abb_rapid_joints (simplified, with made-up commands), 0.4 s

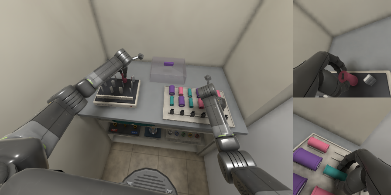R joints 31 11 -18 75 -21 -96 102, 550 -311 27, 25 0 -97, 2 -100 0, 23, tips 15 27 124, 24 64 126, 7 65 126, -10 40 66, -21 39 60. L joints 59 22 -53 61 19 -78 65, 656 261 108, 2 3 -100, -82 -57 -3, 23, tips 16 -29 124, 24 -67 125, 6 -67 125, -10 -43 56, -22 -42 51. Torso joints 397. Base. Head 9 51. Camera 68 12 643, 62 10 -78, 16 -99 0
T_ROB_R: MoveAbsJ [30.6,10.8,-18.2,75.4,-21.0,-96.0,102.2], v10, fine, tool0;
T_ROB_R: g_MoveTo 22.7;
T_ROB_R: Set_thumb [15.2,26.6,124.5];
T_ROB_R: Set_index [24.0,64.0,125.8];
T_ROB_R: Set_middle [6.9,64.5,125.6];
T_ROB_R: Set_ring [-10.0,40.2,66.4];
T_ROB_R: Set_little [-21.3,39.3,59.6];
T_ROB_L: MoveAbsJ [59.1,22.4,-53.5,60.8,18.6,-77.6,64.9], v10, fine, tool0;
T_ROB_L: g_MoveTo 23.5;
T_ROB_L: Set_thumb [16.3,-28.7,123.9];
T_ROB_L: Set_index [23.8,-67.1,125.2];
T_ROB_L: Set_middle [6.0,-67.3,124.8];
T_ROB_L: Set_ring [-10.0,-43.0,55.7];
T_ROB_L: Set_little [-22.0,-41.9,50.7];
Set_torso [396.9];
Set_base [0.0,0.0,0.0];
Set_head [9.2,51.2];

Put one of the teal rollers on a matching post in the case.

T_ROB_R: MoveAbsJ [31.7,12.1,-19.1,81.7,-18.7,-100.7,99.0], v100, fine, tool0;
T_ROB_R: g_MoveTo 4.2;
T_ROB_R: Set_thumb [18.1,52.2,115.2];
T_ROB_R: Set_index [21.8,51.9,121.5];
T_ROB_R: Set_middle [5.7,53.4,120.3];
T_ROB_R: Set_ring [-9.9,40.2,61.3];
T_ROB_R: Set_little [-20.8,39.3,56.6];
T_ROB_L: MoveAbsJ [59.5,22.7,-53.2,62.1,18.9,-78.8,64.8], v20, fine, tool0;
T_ROB_L: g_MoveTo 29.1;
T_ROB_L: Set_thumb [16.1,-25.3,123.9];
T_ROB_L: Set_index [24.0,-70.1,125.1];
T_ROB_L: Set_middle [6.3,-70.4,125.0];
T_ROB_L: Set_ring [-10.2,-43.3,55.6];
T_ROB_L: Set_little [-21.7,-41.9,50.6];
Set_head [9.1,51.2];
